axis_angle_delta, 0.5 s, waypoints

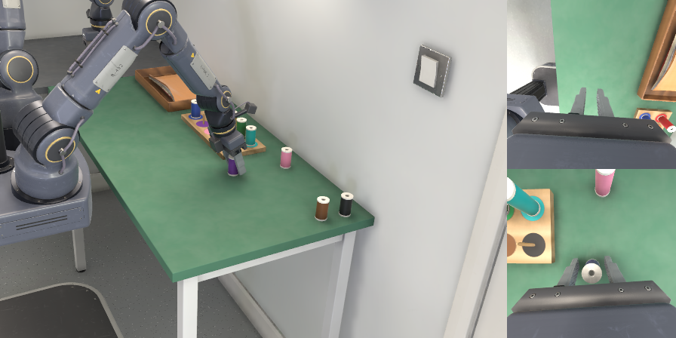R 552 -156 804, 34 3 -94, 9 -100 0, 48. L 351 349 932, 0 0 -100, 100 0 0, 20. Base. Camera -162 -1472 1617, 44 76 -48, 88 -48 6

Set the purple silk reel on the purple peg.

right position: 0.1 0.0 1.1; rotation: 0.56 -0.83 0.04 0.1; gripper: 2.3
left position: 0.0 0.0 0.0
base: 0.0 0.0 0.0
